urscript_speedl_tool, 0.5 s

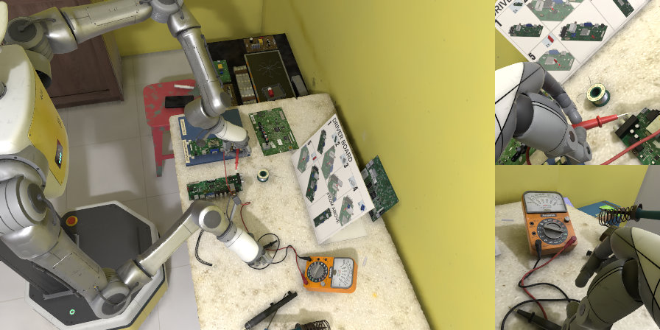R 82 1220 478, 41 89 19, 61 -11 -79, 11, tips 17 31 122, 18 68 123, 7 47 78, -11 44 70. L -5 1190 811, 2 100 -1, -100 2 2, 0, tips 18 -43 122, 20 -63 124, 7 -48 68, -11 -46 60. Base. Camera 1279, 2 84 54, 100 -3 0

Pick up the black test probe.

speedl(in_tool([-0.027, -0.055, 0.011, 0.07, 0.10, 0.29]), a=5) # right
rq_move(225) # right
set_thumb([0.000, -0.002, 0.001]) # right
set_index([-0.001, 0.005, 0.002]) # right
set_middle([-0.001, 0.000, 0.003]) # right
set_ring([0.000, -0.001, 0.003]) # right
speedl(in_tool([0.000, 0.000, 0.000, 0.00, 0.00, 0.00]), a=5) # left
rq_move(255) # left
set_thumb([0.000, 0.000, 0.000]) # left
set_index([0.000, 0.000, 0.000]) # left
set_middle([0.000, 0.000, 0.000]) # left
set_ring([0.000, 0.000, 0.000]) # left
set_base([0.000, 0.000, 0.000])
